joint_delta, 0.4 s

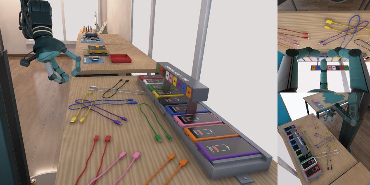R joints 76 -28 143 -4 -80 -124, 190 -184 181, 50 -3 -87, 49 84 25, 23, tips 0 -20 136, 17 10 136, -17 10 136. Torso joints 825. Base. Camera 202 -925 412, 29 89 -36, 95 -29 4

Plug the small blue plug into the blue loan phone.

R509499501506501492499t500500500i500500500m500500500 B595500501
